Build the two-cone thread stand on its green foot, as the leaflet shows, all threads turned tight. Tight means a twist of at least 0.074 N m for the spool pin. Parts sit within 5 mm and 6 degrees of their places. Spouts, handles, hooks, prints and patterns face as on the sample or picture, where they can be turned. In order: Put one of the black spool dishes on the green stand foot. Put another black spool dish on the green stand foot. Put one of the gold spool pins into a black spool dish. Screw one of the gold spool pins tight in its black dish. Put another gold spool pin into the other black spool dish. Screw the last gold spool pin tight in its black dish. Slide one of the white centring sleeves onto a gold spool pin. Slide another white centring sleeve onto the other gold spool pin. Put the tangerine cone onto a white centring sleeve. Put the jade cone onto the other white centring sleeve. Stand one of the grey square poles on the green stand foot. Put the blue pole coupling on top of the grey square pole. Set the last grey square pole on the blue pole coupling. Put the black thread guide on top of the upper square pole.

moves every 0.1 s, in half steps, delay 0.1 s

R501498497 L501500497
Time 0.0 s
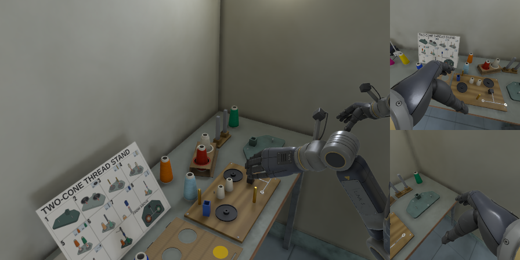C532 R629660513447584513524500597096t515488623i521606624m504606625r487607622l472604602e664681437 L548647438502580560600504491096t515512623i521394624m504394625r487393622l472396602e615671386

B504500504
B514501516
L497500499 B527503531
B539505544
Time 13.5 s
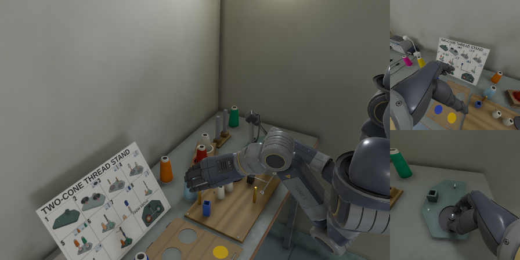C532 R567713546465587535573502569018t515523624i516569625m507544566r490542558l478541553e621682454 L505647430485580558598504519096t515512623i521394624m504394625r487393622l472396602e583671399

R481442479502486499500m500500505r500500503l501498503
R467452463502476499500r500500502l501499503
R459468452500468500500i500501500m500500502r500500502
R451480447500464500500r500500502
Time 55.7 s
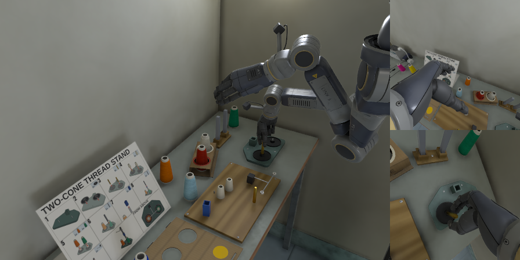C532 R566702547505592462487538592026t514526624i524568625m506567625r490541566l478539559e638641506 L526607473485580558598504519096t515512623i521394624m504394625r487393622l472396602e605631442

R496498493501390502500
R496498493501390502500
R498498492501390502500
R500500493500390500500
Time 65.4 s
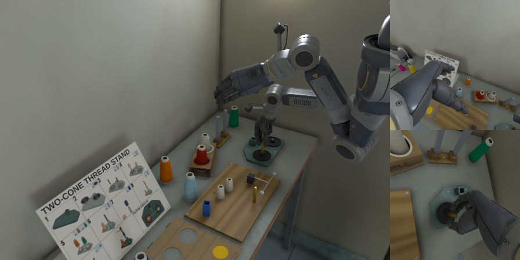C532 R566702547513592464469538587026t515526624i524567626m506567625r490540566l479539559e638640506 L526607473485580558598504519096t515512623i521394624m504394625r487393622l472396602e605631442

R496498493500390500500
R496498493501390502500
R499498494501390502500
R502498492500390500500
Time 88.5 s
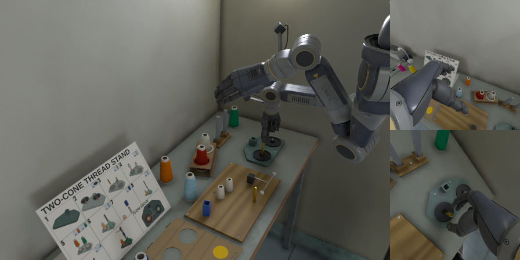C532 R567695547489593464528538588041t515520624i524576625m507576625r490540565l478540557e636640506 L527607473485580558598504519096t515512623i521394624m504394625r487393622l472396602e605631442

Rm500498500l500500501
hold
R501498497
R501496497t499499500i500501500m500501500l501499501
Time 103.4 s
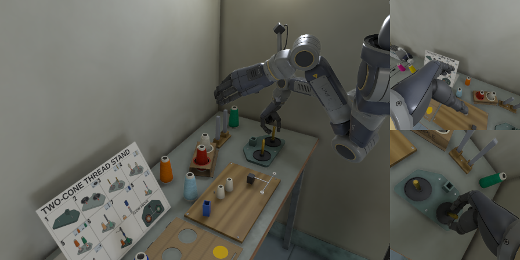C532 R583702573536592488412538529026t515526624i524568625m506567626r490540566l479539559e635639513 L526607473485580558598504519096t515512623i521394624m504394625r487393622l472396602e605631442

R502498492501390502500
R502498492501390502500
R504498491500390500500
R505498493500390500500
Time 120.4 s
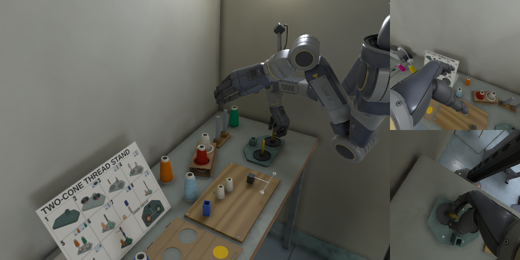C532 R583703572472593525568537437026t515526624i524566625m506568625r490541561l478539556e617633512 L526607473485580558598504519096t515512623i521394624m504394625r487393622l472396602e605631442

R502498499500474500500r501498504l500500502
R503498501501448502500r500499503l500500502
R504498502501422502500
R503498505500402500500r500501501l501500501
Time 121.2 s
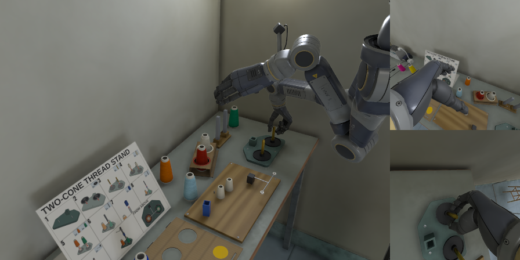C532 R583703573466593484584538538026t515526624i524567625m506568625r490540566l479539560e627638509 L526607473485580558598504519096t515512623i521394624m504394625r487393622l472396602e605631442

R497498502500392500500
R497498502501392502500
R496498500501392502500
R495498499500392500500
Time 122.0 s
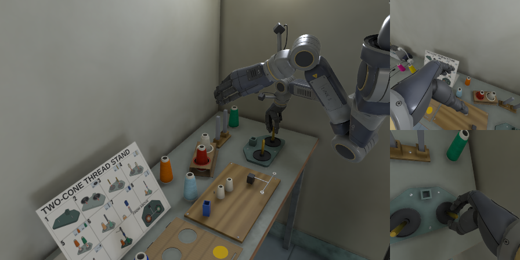C532 R583702573515592464465538585026t515526624i524567625m506568625r490540566l479539560e635640508 L526607473485580558598504519096t515512623i521394624m504394625r487393622l472396602e605631442

R496498493503392501500e507494524
R498498492500392500500
R500498493500392500500
R499498491500390500500
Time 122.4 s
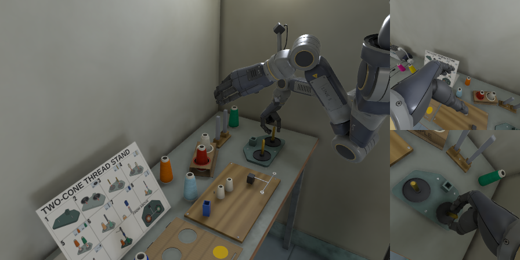C532 R583702573536592486414538533026t515526624i524567625m506568625r490540566l479539560e636638513 L526607473485580558598504519096t515512623i521394624m504394625r487393622l472396602e605631442

R502498492500390500500
R502498492501392502500
R504498491501392502500
R505498493500392500500
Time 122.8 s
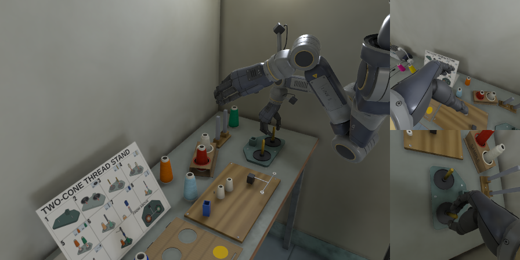C532 R583702572534593517417538460026t515526624i524567625m506568625r490540566l479539560e635636519 L526607473485580558598504519096t515512623i521394624m504394625r487393622l472396602e605631442

R506498494500392500500
R507500496500392500500
R507500496500392500500
R507498496500392500500
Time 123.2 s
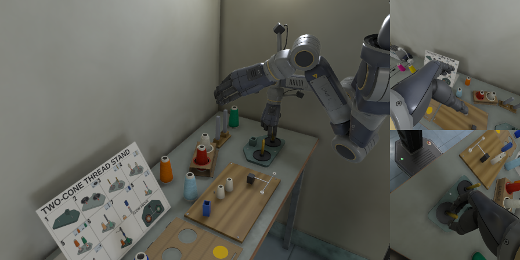C532 R583703572507592537481538409026t515526624i524567625m506568625r490540566l479539560e633633525 L526607473485580558598504519096t515512623i521394624m504394625r487393622l472396602e605631442

R508498498500400500500
R506498499500410500500
R504498500500432500500
R503498501500454500500
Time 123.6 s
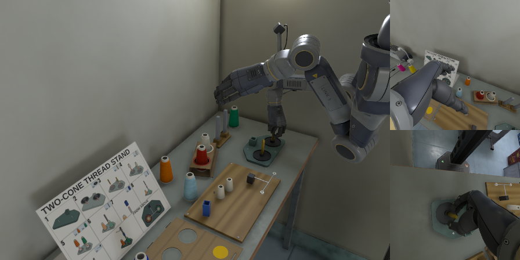C532 R583703572485593535537538415026t515526624i524567625m506568625r490540566l479539560e633632527 L526607473485580558598504519096t515512623i521394624m504394625r487393622l472396602e605631442

R502498499500474500500
hold
hold
Rt500502500i499498500m500498500
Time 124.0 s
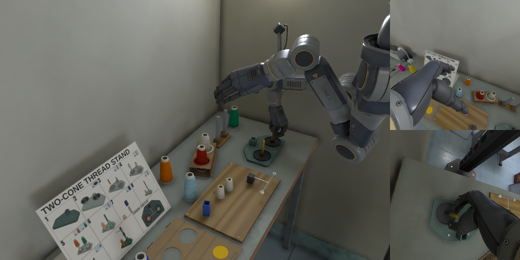C532 R583703572479593532550538422026t515526624i524567625m506568625r490540566l479539560e634632528 L526607473485580558598504519096t515512623i521394624m504394625r487393622l472396602e605631442

Rt500504500i499496500m500496500
hold
Rt500503500i500496500m500496500
Rt500503500i500497500m500496500
Ri500496500m500496500
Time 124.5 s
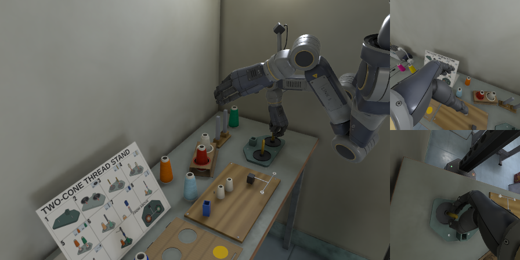C532 R583703572479593532550538422018t515530624i523562625m506564625r490540566l479539560e634632528 L526607473485580558598504519096t515512623i521394624m504394625r487393622l472396602e605631442

Rt500503500i500496500m500496500
Rt500503500i500496500m500496500
Rt500503500i500496500m500496500
Rt500503500i500501500m500496500
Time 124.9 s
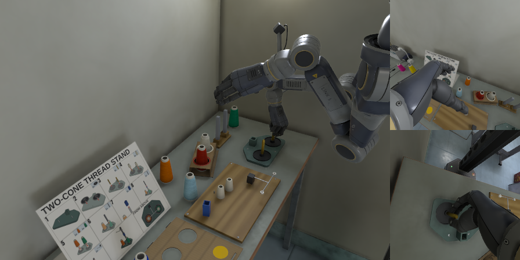C532 R583703572479593532550538422010t515533624i524558625m506558625r490540566l479539560e634632528 L526607473485580558598504519096t515512623i521394624m504394625r487393622l472396602e605631442

R499498498t500499500m500495500
Rm500497500
Rt500508498i499495499m500497498l500500499
Rt501515496i499491498m499494496r500500497l500500497
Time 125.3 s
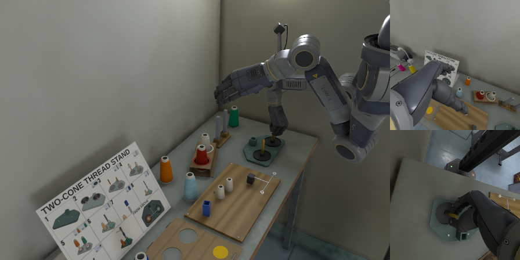C532 R583702572479593532550538422010t515533624i524559625m506556626r490540566l479539560e634632528 L526607473485580558598504519096t515512623i521394624m504394625r487393622l472396602e605631442

R502498499500504500500t501515495m499493496
R501498497500524500500i499492497r500500497l501500497
R498498497500550500500i498491497r500500497l501501498
R497498495500578500500t502513496i498492498l501501498
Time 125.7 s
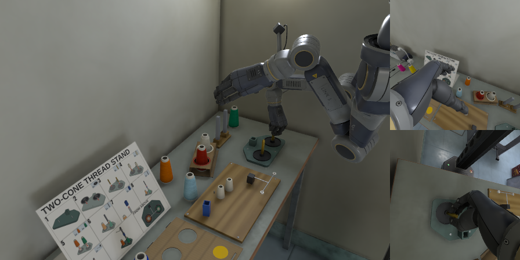C532 R583703572484593534540537416004t514536624i524557625m506554624r491540562l479539556e633632528 L526607473485580558598504519096t515512623i521394624m504394625r487393622l472396602e605631442

R495498496500598500500r499500497l500500498
R495498496500606500500
R494498497502608499500t506515495i498492497m500494498r500501497l500500498
R495498499503610501500t506517494i498492496m500493497l500501498
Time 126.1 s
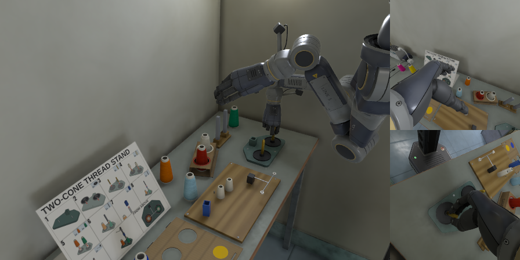C532 R583702572511593536474537411003t511537623i524555626m505555624r490540559l479540554e632633526 L526607473485580558598504519096t515512623i521394624m504394625r487393622l472396602e605631442

R496498500501610502500t506519493i497491496m500492496r500501498
R496498500501608502500i497492496r499501499l500501499
R496498500502608499500r499501499l500501499
R497498502502608499500r500501499
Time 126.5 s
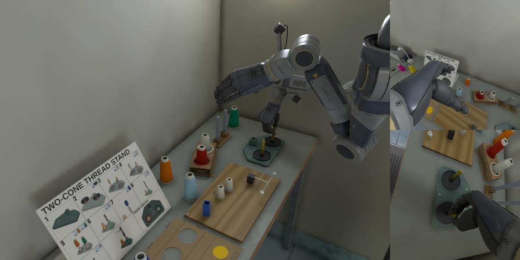C532 R583703573534593517417537458000t509539622i524554625m505554624r490541557l478541552e634635521 L526607473485580558598504519096t515512623i521394624m504394625r487393622l472396602e605631442

R497498502502608499500
R499498503502608499500
R499498503502610499500
R502498503502610499500
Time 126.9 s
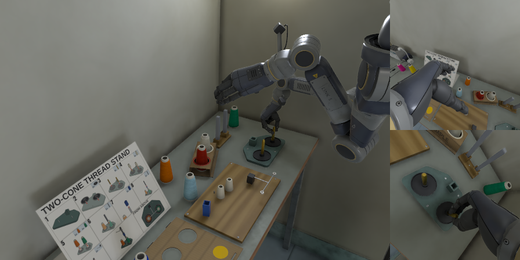C532 R583703573535593486413538531000t508539622i524554625m505555624r490542556l478542551e635638514 L526607473485580558598504519096t515512623i521394624m504394625r487393622l472396602e605631442

R504498502502608499500
R502498503502608499500
R504498502502610499500
R505498501501610497500
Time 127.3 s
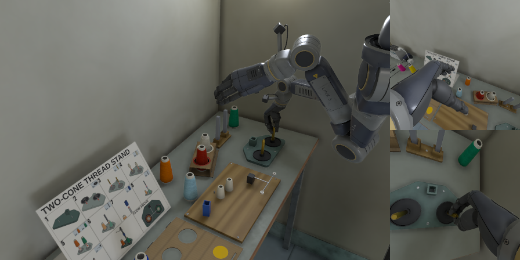C532 R583703572515593465463538585000t505542621i524552624m505556624r490542556l478542551e636639509 L526607473485580558598504519096t515512623i521394624m504394625r487393622l472396602e605631442

R505498504501610497500
R506498503501610497500
R508496502502610499500
R508496502500610500500
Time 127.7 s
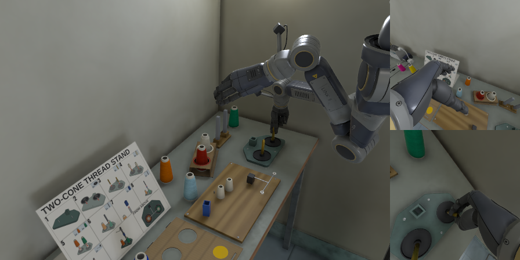C532 R583703572485593465536538585000t504547619i524550623m505558625r490542556l478542551e633639507 L526607473485580559598504519096t515512623i521394624m504394625r487393622l472396602e605631442

R509496499499612498500
R511496498499612498500
R511496496499610498500
R511496496499610498500
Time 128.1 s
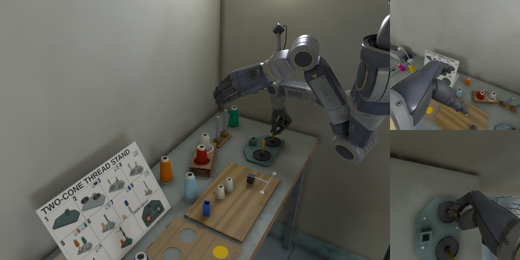C532 R582703572464592487587539532000t503550618i523548623m505559625r490542556l478542551e627638508 L526607473485580558598504519096t515512623i521394624m504394625r487393622l472396602e605631442

R512496493499610498500m501486495r499501499
R511496491499604498500
R510496490497594499500
R512496489497572499500
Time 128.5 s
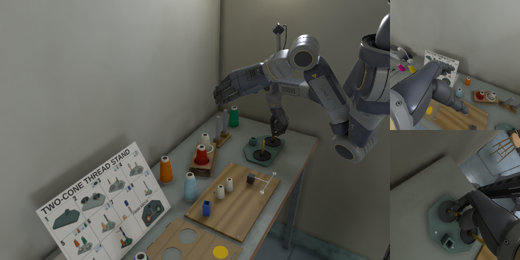C532 R582703573465592516584538463000t503552617i523547622m505560626r490543556l478542551e620634511 L526607473485580558598504519096t515512623i521394624m504394625r487393622l472396602e605631442

R511496487499550498500
R511496487499528498500
R512496489499512498500
hold
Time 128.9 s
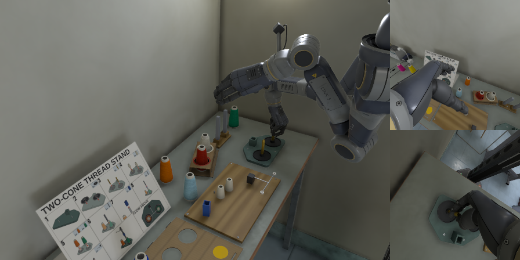C532 R582703574471593525569538438000t502553616i522545622m505561626r489543556l478542551e617632513 L526607474485580558598504519096t515512623i521394624m504394625r487393622l472396602e605631442

hold
Rt510501501i500502500m501486494r500500501
Rt508490505i502510503m501496498r500500503l500500501
Rt510474508i502520504m501507499r501498508l501498506
R511496487t510469508i501525504m501512500r500498505l501498507
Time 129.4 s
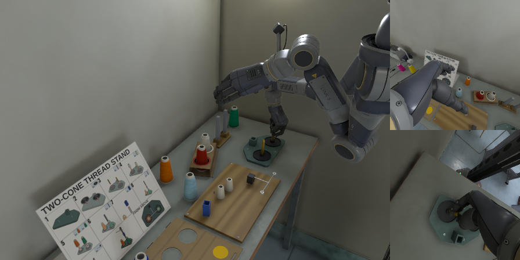C532 R582703574471592525569538438000t504548618i523547622m505562626r490542558l478542552e617632513 L526607474485580558598504519096t515512623i521394624m504394625r487393622l472396602e605631442

Rt508476504i501527504m501512500r500499503
Rt504489501i501529503m502510500r500500502l500499503
Ri500531502m502508500
Ri500533502r500500502
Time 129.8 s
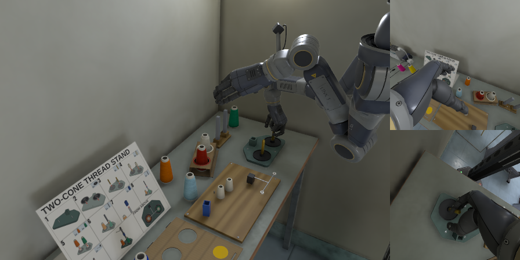C532 R581702575471592526568539438032t515520625i523560623m505574625r490541563l479539559e616632513 L526607474485580558598504519096t515512623i521394624m504394625r487393622l472396602e605631442

Ri500513501m501500501r500500502
Ri501494501m500497500
Rt500501500i501488501m500496500
Ri500491500
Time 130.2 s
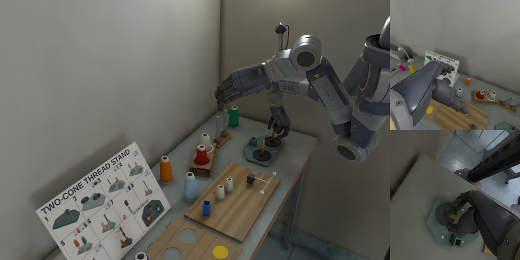C532 R584703572472593525568537437043t515520625i524580625m506575625r490541565l479539559e617633512 L526607473485580559598504519096t515512623i521394624m504394625r487393622l472396602e605631442

hold
hold
R502496496501488502500
R503498498501464502500
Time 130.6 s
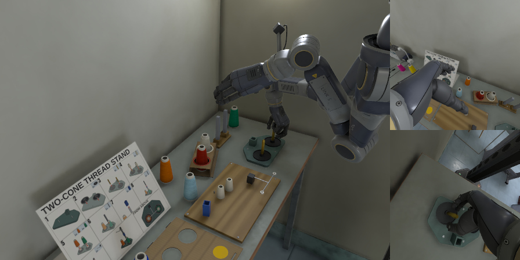C532 R583703572472593525569537438038t515521625i524574625m506573625r490541566l479539559e617633512 L526607473485580558598504519096t515512623i521394624m504394625r487393622l472396602e605631442

R503498501500438500500
R503498505500416500500
R503498505500402500500e533514497
R502498503502398499500
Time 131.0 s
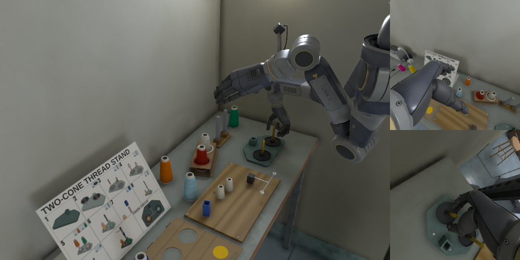C532 R583703573463593507590538480038t515521625i524574625m506573625r490541566l479539559e620634511 L526607473485580558598504519096t515512623i521394624m504394625r487393622l472396602e605631442

R499498503500396500500
R499498503500396500500
R499498503500398500500
R497498502500398500500
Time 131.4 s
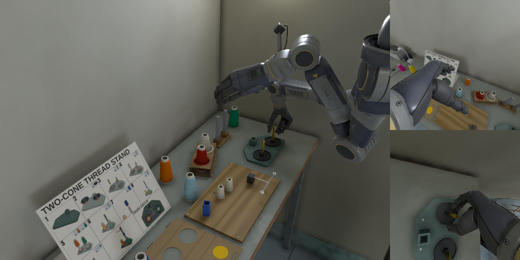C532 R583703573468593479578538549038t515521625i524574625m506573625r490541566l479539559e628638509 L526607473485580558598504519096t515512623i521394624m504394625r487393622l472396602e605631442

R497498502500398500500
R497498502501398502500
R497498499500400500500
R495498499500408500500
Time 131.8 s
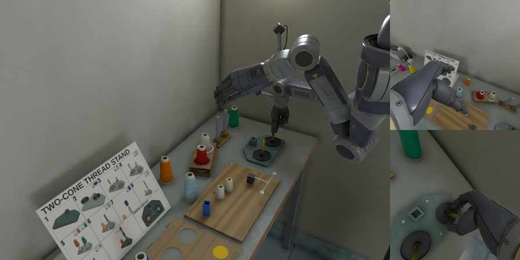C532 R583703573491592463522538590038t515521625i524574625m506573625r490541566l479539559e633639508 L526607473485580558598504519096t515512623i521394624m504394625r487393622l472396602e605631442

R496498498501424502500
R499498498501444502500
R499498498500466500500
R501498497500486500500
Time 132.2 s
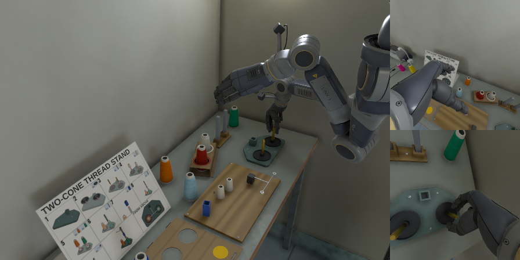C532 R583702573510593463475538589038t515521625i524574625m506573625r490541566l479539559e635640508 L526607473485580558598504519096t515512623i521394624m504394625r487393622l472396602e605631442

hold
hold
hold
Rt500504500i500495500m500495500
hold
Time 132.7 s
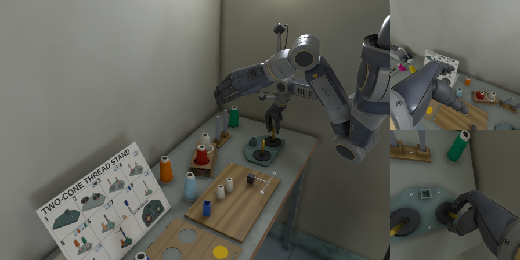C532 R583702573511593464472538588038t515521625i524573625m506573625r490541566l479539559e636640508 L526607473485580558598504519096t515512623i521394624m504394625r487393622l472396602e605631442

Rt500505500i500495500m500495500
Rt500505500i500495500m500495500
Rt500505500i500495500m500495500
Rt500505500i500495500m500495500
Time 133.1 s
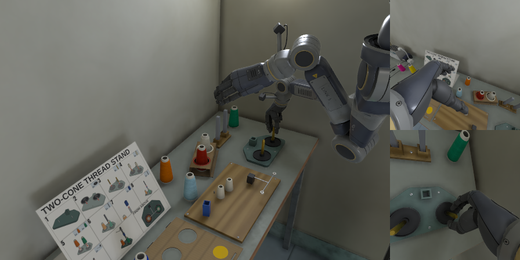C532 R583702573511593464472538588024t515527625i524566625m506566625r490541566l479539559e636640508 L526607473485580558598504519096t515512623i521394624m504394625r487393622l472396602e605631442

Rt500505500i500495500m500495500
Rt500505500i500495500m500495500
Rt500505500i500495500m500495500
Rt500505500i500495500m500495500
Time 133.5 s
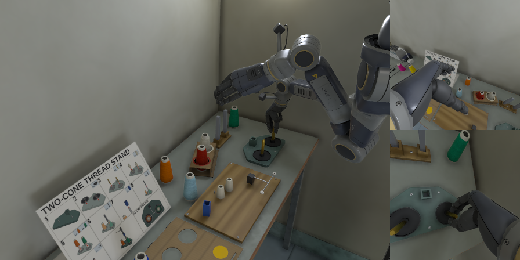C532 R583702573511593464472538588012t515533625i524560625m506560625r490541566l479539559e636640508 L526607473485580558598504519096t515512623i521394624m504394625r487393622l472396602e605631442

Rt500505500i500495500m500495500
Rt500502499i500499499m500499499
R501500497t501516494i498493497m499493496r500500499l500500499
Rt503531486i497486494m499486492r500500497l501500497
Rt506540478i496480491m499482490
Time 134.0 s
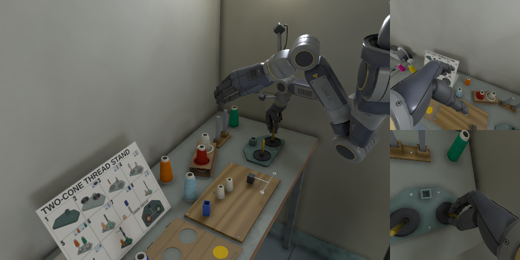C532 R583703573511593464472538588006t515536624i524557625m506556625r490541565l478539559e636640508 L526607473485580558598504519096t515512623i521394624m504394625r487393622l472396602e605631442

Rr500500497l501501497
Rr500500497
Rt506535480m500492495l500500498
R498496508502512499500t506534480i494485493m500491495r500500497l500500498
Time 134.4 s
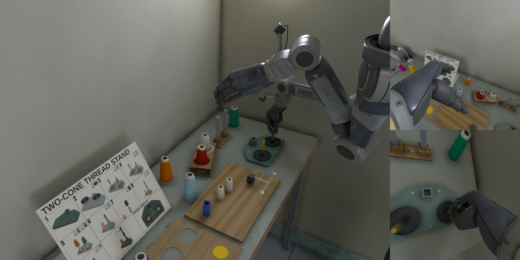C532 R584703572511592464472538588000t515542622i526552624m505547620r490541561l479540555e636640508 L526607473485580559598504519096t515512623i521394624m504394625r487393622l472396602e605631442

R499496510502536499500
R501496509501562502500t505535480i494485493r500501497l500501498
R504496507501586502500
R507498508502600499500
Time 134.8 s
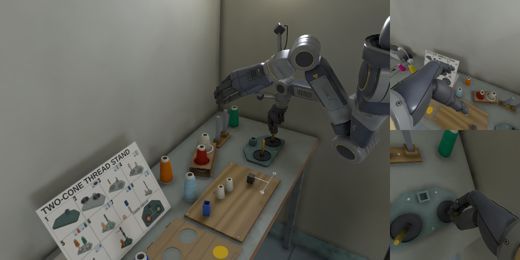C532 R583703571502592462495538592000t514542622i524552624m506547621r490541558l479540553e635640507 L526607473485580559598504519096t515512623i521394624m504394625r487393622l472396602e605631442

R509498508501606497500i496483492m499488494r499501499l500501499
R511498507501608497500
R512498505499608498500
R511498503500606500500t509532481i495487493r500501499l500501499
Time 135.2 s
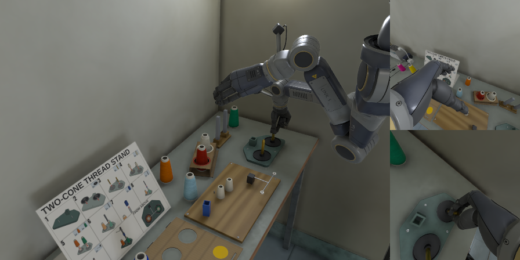C532 R582703571476592470559538571000t511545622i525549624m506551622r490542557l478541552e631639507 L526607473485580559598504519096t515512623i521394624m504394625r487393622l472396602e605631442

R511498503502606499500t508533481m498485493
R513498499499608498500i495486492
R516500495499610498500
R516500491500606500500
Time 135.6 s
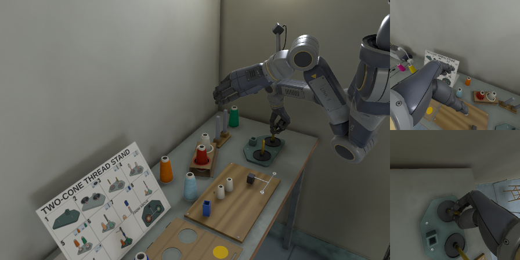C532 R581702572462592495592538511000t509547621i523549624m505554623r490543556l478542551e624636510 L525607473485580558598504519096t515512623i521394624m504394625r487393622l472396602e605631442

R515498489502596499500t511531481m499481491
R514498488499582498500t511530482
R515498487499562498500
R514498485502540499500
